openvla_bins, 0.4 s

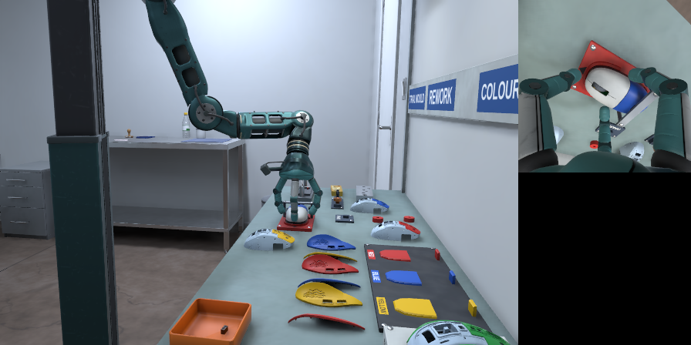R 101 106 1161, 0 99 16, 18 -15 97, 77, tips 0 -46 153, 41 24 152, -40 23 152. Base. Camera 325, 0 -99 -15

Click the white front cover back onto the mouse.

127 86 120 131 130 114 132 128 128 128 128 128 128 128 128 128 128 128 128
